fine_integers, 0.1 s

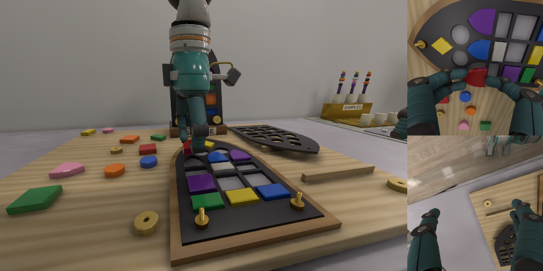R 375 -300 931, 0 0 -100, 0 100 0, 126, tips 0 -75 146, 12 74 147, -12 74 147. L 448 39 876, 0 0 -100, -95 -31 0, 29, tips 0 25 130, 12 -21 131, -12 -22 131. Base. Camera 192 5 980, 95 5 -31, 6 -100 0
37468,-29950,93104,-19,-31413,-5,12610,0,-7489,14559,1152,7364,14674,-1151,7364,14674,44757,3949,87576,-25358,18488,26,2917,0,2489,12962,1152,-2070,13067,-1151,-2206,13107,0,0,0

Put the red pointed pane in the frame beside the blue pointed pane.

37470,-29951,93086,-19,-31410,-9,12610,0,-7487,14560,1152,7360,14675,-1151,7360,14675,44686,3737,86199,-25061,18918,18,1469,0,1689,12557,1151,-1473,12770,-1152,-1410,12807,-6,-22,1
